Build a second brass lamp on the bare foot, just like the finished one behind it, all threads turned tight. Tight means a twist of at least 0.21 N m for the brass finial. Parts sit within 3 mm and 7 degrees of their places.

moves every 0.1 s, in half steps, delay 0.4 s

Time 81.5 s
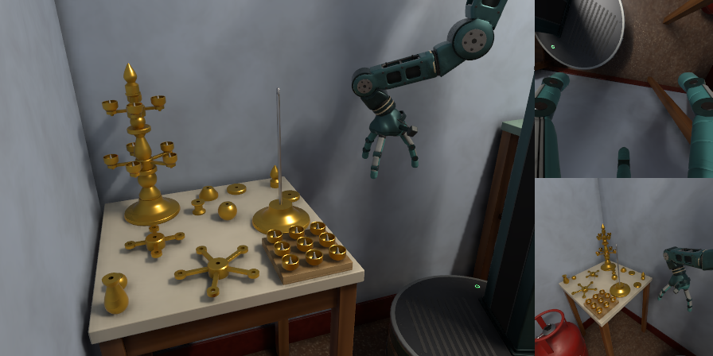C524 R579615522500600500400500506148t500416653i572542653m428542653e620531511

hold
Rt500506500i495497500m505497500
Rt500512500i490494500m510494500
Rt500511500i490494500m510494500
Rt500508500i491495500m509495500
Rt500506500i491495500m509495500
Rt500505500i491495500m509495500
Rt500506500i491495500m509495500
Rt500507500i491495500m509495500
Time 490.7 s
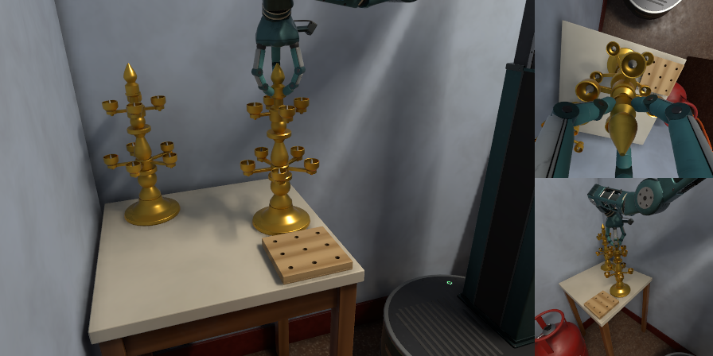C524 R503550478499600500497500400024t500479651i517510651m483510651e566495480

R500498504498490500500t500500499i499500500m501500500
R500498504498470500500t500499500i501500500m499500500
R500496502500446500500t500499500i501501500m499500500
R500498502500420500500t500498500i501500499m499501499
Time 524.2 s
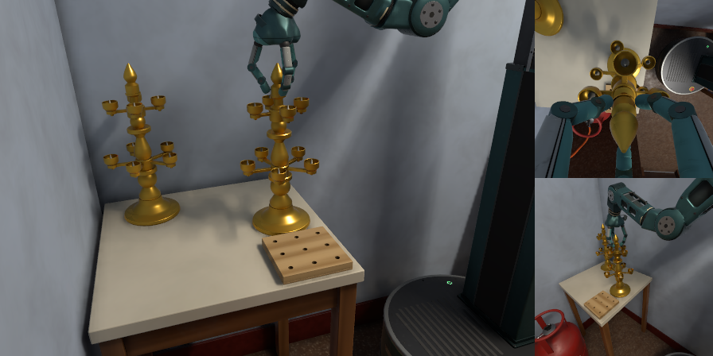C524 R503549478500600500599500485028t500478653i519511653m481511653e581515489

hold
hold
hold
hold
R500496502
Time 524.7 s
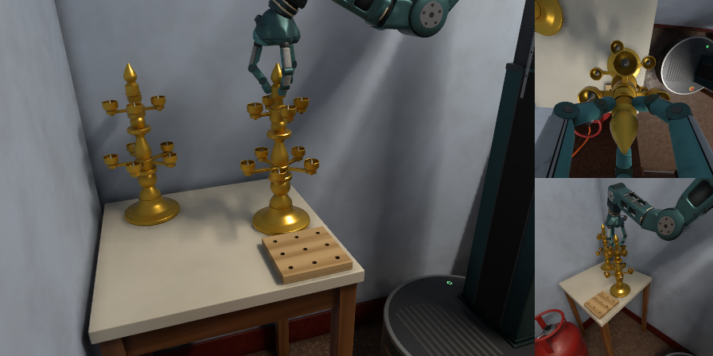C524 R503549478500600500599500485026t500479652i518510652m482511652e581515489

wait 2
R500496502500516500500t500514494i482489490m518489490
R500496502500538500500t500516492i480488488m520488488
R500498502500568500500m520488488
R500498502500592500500m520488488
R500500500500606500500m520488488
R500500500500608500500t500518491i477487486m523486486
R500502500500608500500t500520489i474485483m526485483
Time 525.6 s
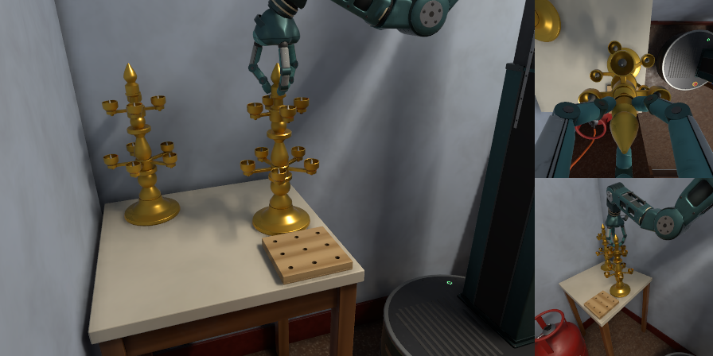C524 R503550478500600500592500460025t500480651i518510652m482510652e580513487

R500502500500604500500t500523488i472483480m528483481
R500502500502584500500t500520490i474485483m525485484
R500502500502556498500t500519491i476486485m524486485
R500502502500528498500t500515493i480488488m519488489
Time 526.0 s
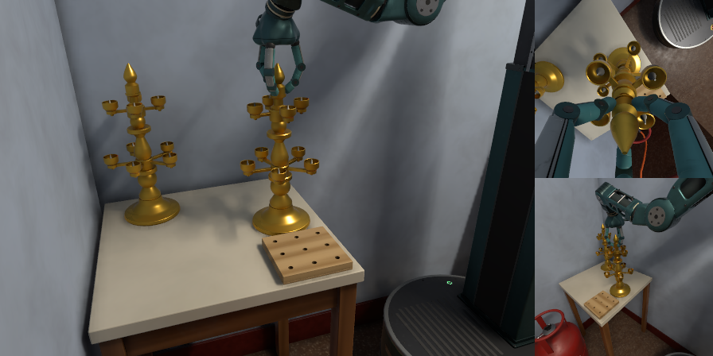C524 R503550478500600499539499408024t500480651i518510652m482510651e572504482

hold
Rt500518491i477486485m522487486
Rt500520490i474485483m525485484
Rt500516492i479487487m521488488
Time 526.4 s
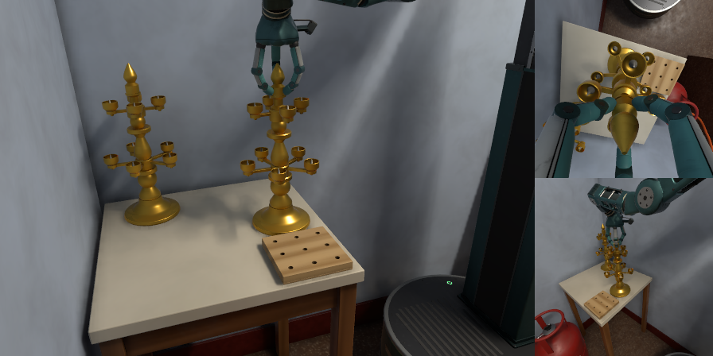C524 R503550478500600500497500400024t500480651i518510651m482510651e565495480

R500500500500498500500t500506498i492496497m507496497
R500498500500490500500t500499500i501500500m499500500
R500496500500470500500t500499500
R500496500500448502500t500498500i501501500m499501500
R500496500500422502500t500498500i501501500m499501500
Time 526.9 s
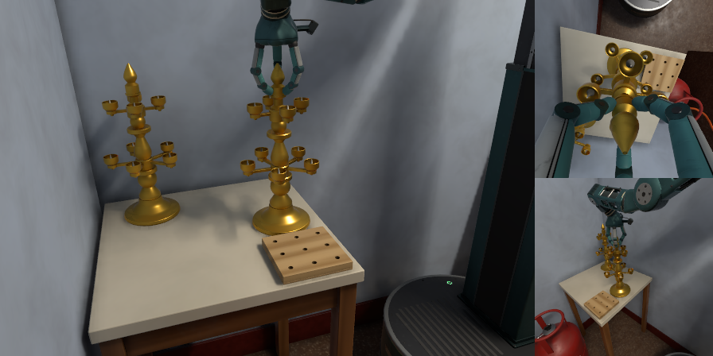C524 R503550478500600500496500400025t500480651i518511652m482510652e565495480

R502498500500404500500t500497500i502501500m498501500
R502498502500394500500i501501499
R500500502500390500500m498501500
R500500502500390500500t500498500i502501500m498501500
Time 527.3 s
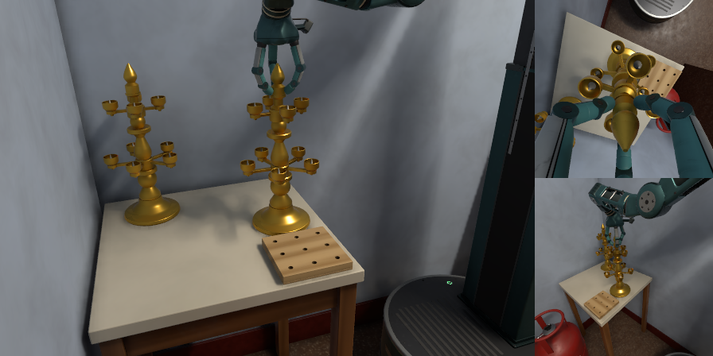C524 R503549478500600500531500405031t500477652i521512652m480512652e571502481

R500500500500396500500m498501500
R500500502500418502500t500498501
R500500500500444502500
R500500500500470500500
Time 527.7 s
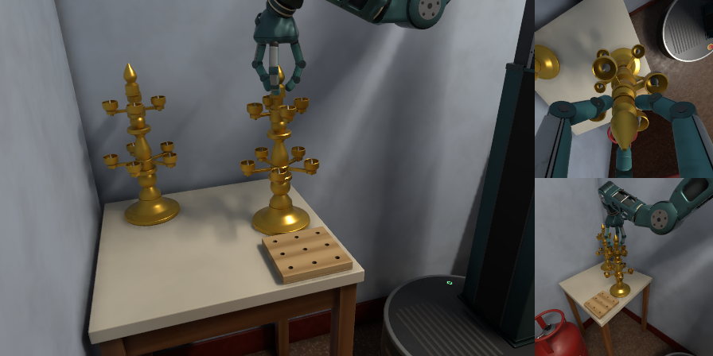C524 R503549478500600500592500461036t500474652i523513652m477513652e579512486

hold
hold
hold
hold
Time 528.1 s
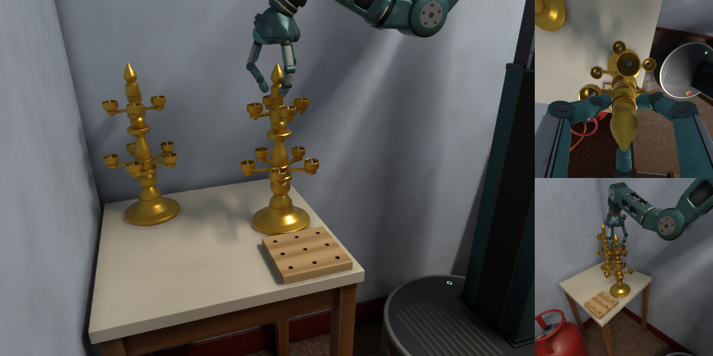C524 R503549478500600500600500495038t500473653i523514652m477514652e581515490

hold
R502502500
hold
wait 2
R500500500500504500500t500506500i496498501m504498501
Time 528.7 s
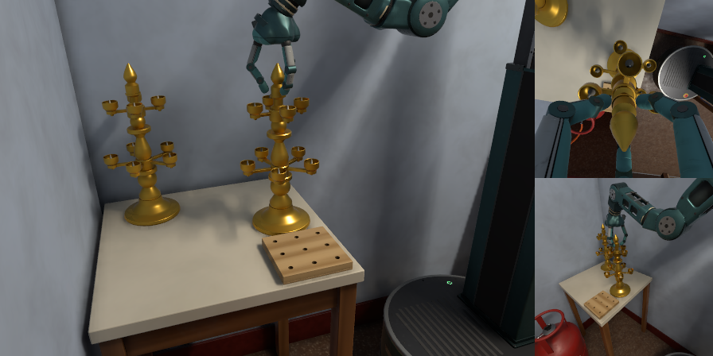C524 R503549478500600500600500496038t500473653i523514652m476514652e581515490

R500500500500512500500t500512500i491495501m509495501
R498500500500532500500t500511500i490494500m510494500
R500502500500554500500t500505497i494496496m506496496
R502504500500582498500t500512492i484491489m517490488
R502506498500604500500t500516490i480489486m522488485
